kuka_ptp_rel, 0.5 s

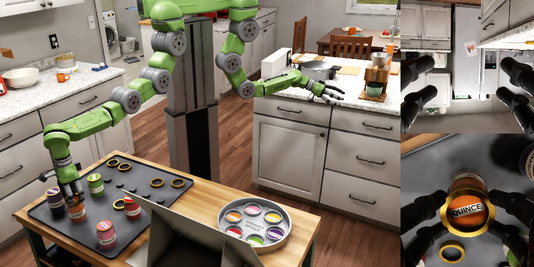R joints 70 37 30 25 143 112 -113, 282 -738 106, 0 0 -100, -99 -12 0, 39, tips 19 -27 145, 18 28 146, -18 28 145, -18 -27 145. L joints 80 -30 47 80 73 -60 -137, 329 634 167, 77 54 -35, -57 82 0, 67, tips 18 42 147, 18 -42 147, -18 -42 147, -18 42 147. Torso joints 825. Base. Camera 1420 -846 883, -77 44 -46, 52 85 -5

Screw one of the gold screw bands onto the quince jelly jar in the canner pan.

R: PTP_REL {A1 0.01, A2 1.12, A3 -1.85, A4 -0.37, A5 0.78, A6 -1.50, A7 0.76}
R: GRIP(24.7)
L: PTP_REL {A1 -0.06, A2 -0.18, A3 0.08, A4 0.18, A5 -0.08, A6 0.02, A7 0.07}
L: GRIP(67.6)
